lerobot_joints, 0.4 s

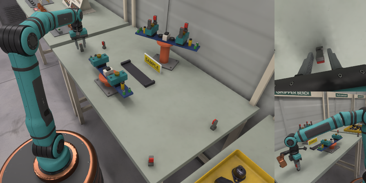R joints -55 6 101 0 73 -36, 428 530 38, 0 0 -100, -100 -3 0, 40. Base. Camera 221 -806 787, 32 67 -67, 90 -44 0
{"j1.pos": -55.3, "j2.pos": 5.7, "j3.pos": 100.9, "j4.pos": -0.2, "j5.pos": 73.5, "j6.pos": -36.1, "grip.pos": 36, "forward.pos": 0.0, "left.pos": 0.0, "turn_left.pos": 0.0}

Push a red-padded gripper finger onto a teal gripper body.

{"j1.pos": -55.3, "j2.pos": 5.8, "j3.pos": 101.4, "j4.pos": -0.2, "j5.pos": 72.8, "j6.pos": -36.1, "grip.pos": 36, "forward.pos": 0.0, "left.pos": 0.0, "turn_left.pos": 0.0}
